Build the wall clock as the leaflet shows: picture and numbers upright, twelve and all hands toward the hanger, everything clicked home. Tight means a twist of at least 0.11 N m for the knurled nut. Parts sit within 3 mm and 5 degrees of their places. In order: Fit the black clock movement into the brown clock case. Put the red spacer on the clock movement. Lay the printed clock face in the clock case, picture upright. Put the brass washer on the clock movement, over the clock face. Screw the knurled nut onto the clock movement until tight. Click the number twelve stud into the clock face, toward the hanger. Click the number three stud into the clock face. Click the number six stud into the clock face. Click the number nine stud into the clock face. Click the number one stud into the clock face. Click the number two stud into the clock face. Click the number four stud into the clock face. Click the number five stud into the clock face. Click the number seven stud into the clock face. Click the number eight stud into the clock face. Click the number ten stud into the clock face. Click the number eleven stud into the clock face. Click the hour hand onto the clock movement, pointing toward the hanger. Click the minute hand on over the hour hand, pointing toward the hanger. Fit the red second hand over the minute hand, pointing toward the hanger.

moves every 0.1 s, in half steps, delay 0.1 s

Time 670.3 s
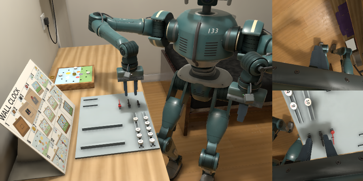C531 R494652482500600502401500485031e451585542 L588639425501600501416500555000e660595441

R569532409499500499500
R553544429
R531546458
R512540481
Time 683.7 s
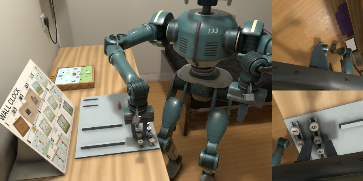C531 R498670439500600501401501485031e472599507 L588639425501600501416500555000e660595441

hold
hold
hold
hold
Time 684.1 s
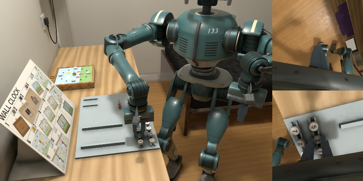C531 R498670439500600501401501485018e472599507 L588639425501600501416500555000e660595441

hold
R500482500
R499462501
R489440512
R474428531
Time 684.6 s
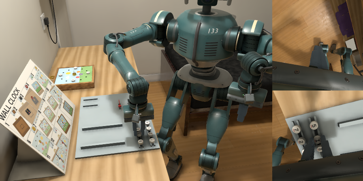C531 R498664439500600501401501485018e471596508 L588639425501600501416500555000e660595441

R450434560
R431450586
R416472602
R411488606
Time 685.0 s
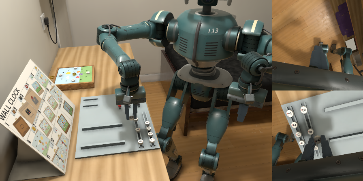C531 R488653450500600501401500485018e461591519 L588639425501600501416500555000e660595441

R412498609e448496613
R412500609
R412500609
R409502609
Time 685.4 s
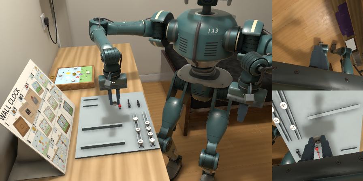C531 R468651475501600501401501485018e448591550 L588639425501600501416500555000e660595441

R409502609
R410502608
R413502608
R411500606
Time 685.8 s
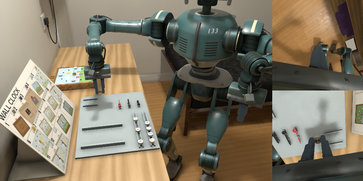C531 R449651498501600501401501485018e448595575 L588639425501600501416500555000e660595441

R411500606
R411500606
R410502608
R412502609
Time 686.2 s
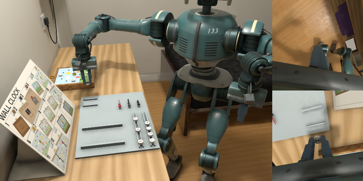C531 R431651521501600501401501485018e452599593 L588639425501600501416500555000e660595441

R413500608
R411500606
R411500606
R411502606e512512522 Le501500499
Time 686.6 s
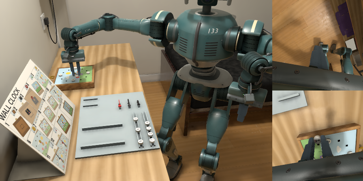C531 R412651543501600501401501485018e457600603 L588639425501600501416500555000e660595441

R411504606
R416510602
R424520590
R437528573500500503500
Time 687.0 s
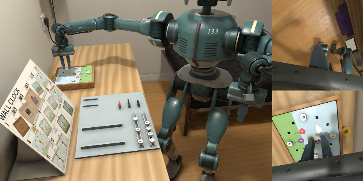C531 R394652565501600501401502485018e457601603 L588639425501600501416500555000e660595441

R459534544
R479534519
R493522504
hold
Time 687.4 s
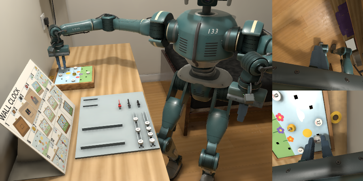C531 R387659574501600502401501485018e456601601 L588639425501600501416500555000e660595441

hold
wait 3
R501500499
R501502499
hold
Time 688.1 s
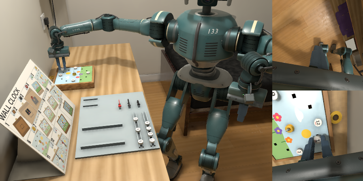C531 R387659574500600501401500485018e456601602 L588639425501600501416500555000e660595441

hold
hold
R500506500
R499514501501502499500
R499516501
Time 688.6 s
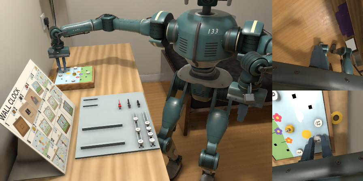C531 R387660574500600501401501485018e456601601 L588639425501600501416500555000e660595441

R499514501
R500510500
R501506499
R500504500
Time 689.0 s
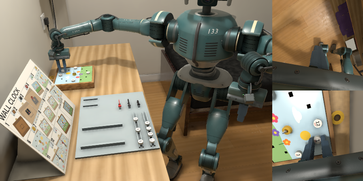C531 R387663574501600502401501486018e456601601 L588639425501600501416500555000e660595441

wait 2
R500500500
hold
R500504500
R500510500
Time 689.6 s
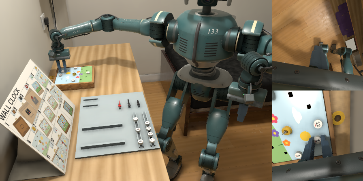C531 R387663574501600502401501486018e456601601 L588639425501600501416500555000e660595441

R500514500
R500518500
R500522500
hold
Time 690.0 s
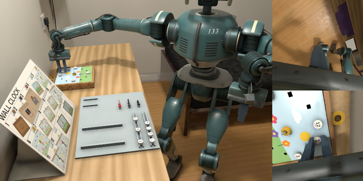C531 R387664574500600502401501486018e456601601 L589639425500600501416500555000e660594441

hold
hold
R499510501
R499504501
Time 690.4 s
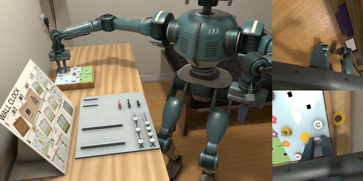C531 R387664574500600502401501486018e456601601 L589639425500600501416500555000e660595441

R499500501
R500498500
R500496500
hold
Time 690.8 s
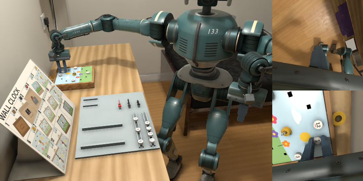C531 R387664574501600502401501486018e456601601 L588639425501600501416500555000e660595441

hold
R500496500500500500513
hold
R500498500
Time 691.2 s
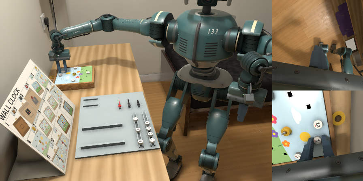C531 R387664574501600502401501486031e456601601 L588639425501600501416500555000e660594441

hold
hold
hold
R500482500
R504464496
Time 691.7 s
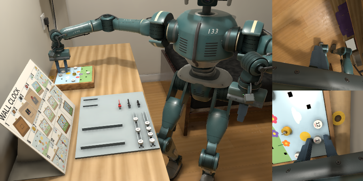C531 R387663574501600502401501486031e456601601 L588639425501600501416500555000e660595441

R522450477
R544446453
R568458427
R585474407e509508514 Le501500499
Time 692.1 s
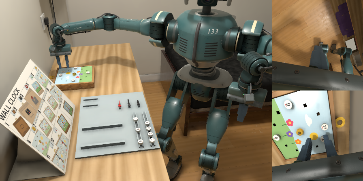C531 R396653565500600502401501486031e458601605 L588639425501600501416500555000e660595441

R594488399e504506504
R594496396e497502492
R597502396
R597502394
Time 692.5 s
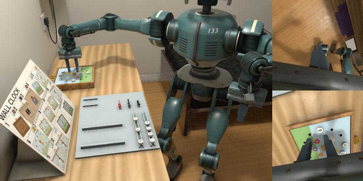C531 R415651543500600502401500486031e457601604 L588639425501600501416500555000e660594441

R598500392
R597500394
R597502394
R596502395
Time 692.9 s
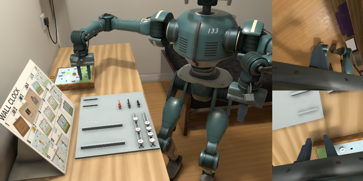C531 R435651521500600502401500486031e452598593 L588639425501600501416500555000e660594441

R597500394500498500500e473478412
R597500394e477472402
R596498395e484472392
R597500396e492478383
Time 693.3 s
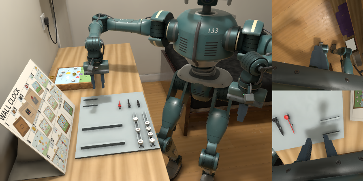C531 R455651499500600502401500485031e447593572 L588639425501600501416500555000e660594441

R597500396e500482383
R596500395e512482377
R596500395
R596500395
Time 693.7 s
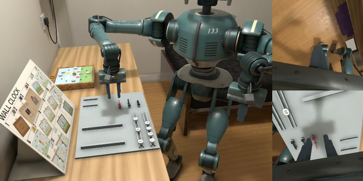C531 R476651477500600502401500485031e449589546 L588639425501600501416500555000e660594441

R596500395
R596500395
R596508398
R592516399
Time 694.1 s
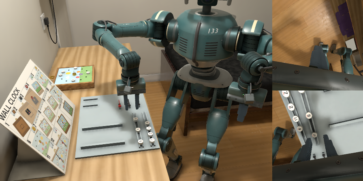C531 R496652455500600503401500485031e461589520 L588639425501600501416500555000e660594441

R578532414e571512416
R557544433
R533548459
R512544481
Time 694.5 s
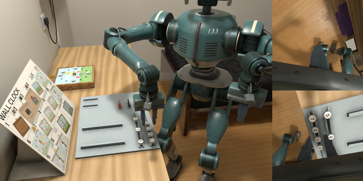C531 R509660441500600503401501485031e474593505 L588639425501600501416500555000e660595441

R498526496
R497510500
hold
hold
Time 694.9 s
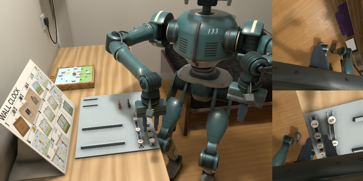C531 R509663440500600502401500485031e475595505 L588639425501600501416500555000e660594441

hold
hold
hold
R499498501
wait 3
R500514497499500501500
R500528497
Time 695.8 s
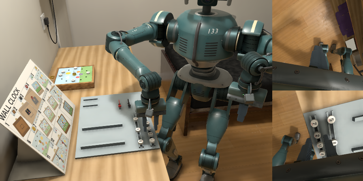C531 R509663441500600502401500485031e474595505 L588639425501600501416500555000e660594441

R501534499499500501500
R500526500
R500514500
R500506500
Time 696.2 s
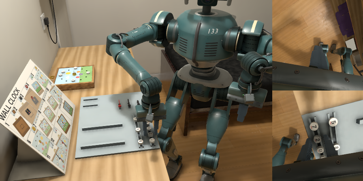C531 R509669440499600501401499485031e475598504 L588639425501600501416500555000e660594441

hold
hold
R500500500500500500469
hold
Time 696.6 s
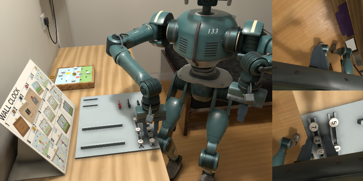C531 R509670440499600501401499485030e475598504 L588639425501600501416500555000e660594441

hold
hold
hold
hold
R500484500
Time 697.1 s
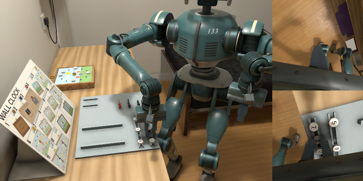C531 R509670440499600501401499485018e475598504 L588639425501600501416500555000e660594441

R499464501
R489440512
R477430528
R455434557
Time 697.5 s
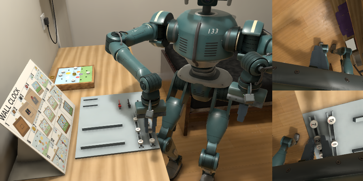C531 R508661442499600501401499485018e472593508 L588639425501600501416500555000e660594441

R433448583
R418468599
R416486602
R413498605
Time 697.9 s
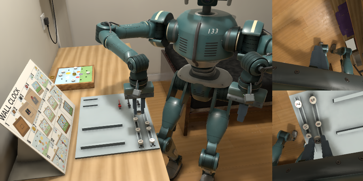C531 R494651459499600500401499486018e457589527 L588639425501600501416500555000e660595441

R413500605e449502622
R413502605e460504624
R414502606e472508627
R413502605
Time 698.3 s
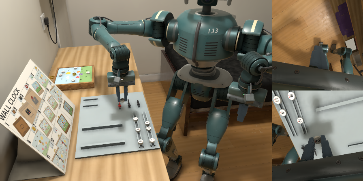C531 R476651481499600500401499485018e448590554 L588639425501600501416500555000e660594441

R413502605
R413502605
R413500605
R414500606
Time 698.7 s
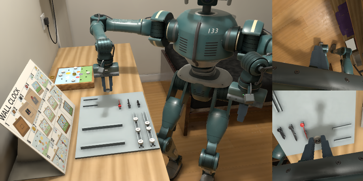C531 R458651503499600500401500485018e448595580 L588639425501600501416500555000e660594441

R414500603
R413502605
R413502605
R413500605
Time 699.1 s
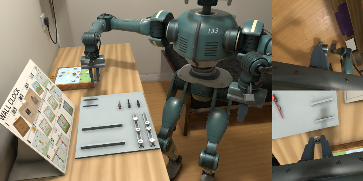C531 R440651525500600501401500485018e455600600 L588639425501600501416500555000e660594441

R414500603e536522555
R416500605e531522546
R414500603e525516535
R414500603e519506526
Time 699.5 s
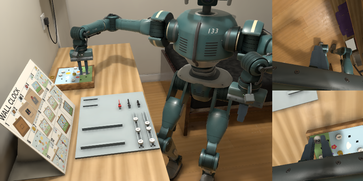C531 R422651547500600501401500486018e462604611 L588639425501600501416500555000e660594441

R414502603e512508514
R414506603
R415510599
R426520587
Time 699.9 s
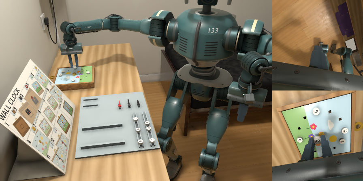C531 R404652569500600501401500486018e464605613 L588639425501600501416500555000e661594441

R441526568501500501500
R462532541
R481532518
R492522503
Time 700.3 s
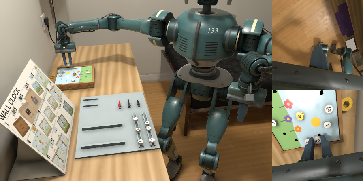C531 R394658582500600501401500486018e462603611 L588639425501600501416500555000e661594441

hold
hold
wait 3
R501500499
hold
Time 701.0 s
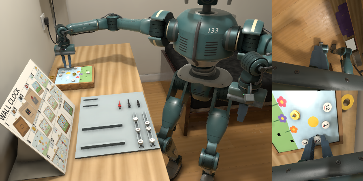C531 R393659582500600501401500486018e462603611 L588639425501600501416500555000e661594441

hold
hold
R500508500
R500514500500502500500
R500516500
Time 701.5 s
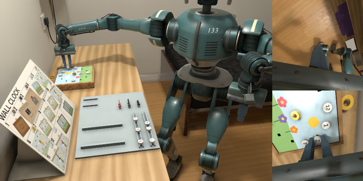C531 R393660582500600501401500486018e462603611 L588639425501600501416500555000e661594441

R500514500
R500510500
R500506500
hold
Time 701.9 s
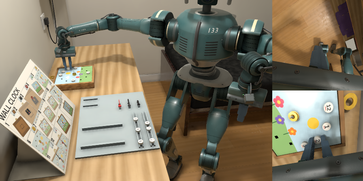C531 R393663582500600501401500486018e462603611 L588639425501600501416500555000e661594441

R500502500
hold
hold
R500506500e499508499
R500512500
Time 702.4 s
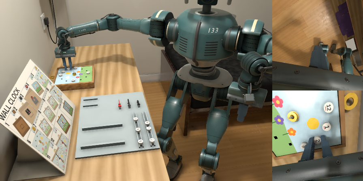C531 R393663582500600501401500486018e462604611 L588639425501600501416500555000e661594441

R500514500
R500518500
R500520500
hold
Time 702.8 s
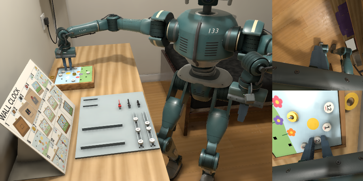C531 R393664582499600501401499486018e462604611 L589639425500600501416500555000e660594441

hold
R500510500
R500504500
R500500500
R500498500
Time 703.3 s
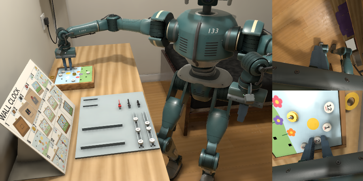C531 R393664582500600501401500486018e462604611 L588639425501600501416500555000e660594441

hold
R499496499
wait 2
R500496500500500500513
hold
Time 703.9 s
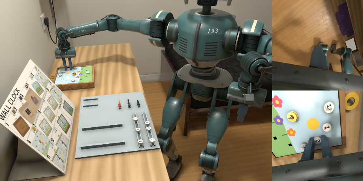C531 R393664582500600501401500486018e462604611 L588639425501600501416500555000e660594441

hold
hold
R500502500
hold
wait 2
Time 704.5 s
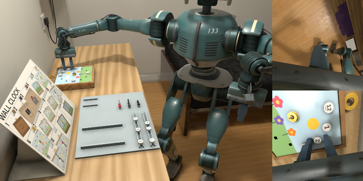C531 R393664582500600501401500486031e462604611 L588639425501600501416500555000e660594441

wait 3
R500502503
hold
R500500500
hold
R500490500
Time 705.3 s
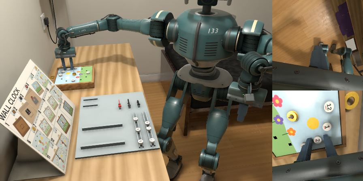C531 R393664582500600501401500486031e462604611 L588639425501600501416500555000e660594441

R500476500
R511462491
R527450471
R549452447
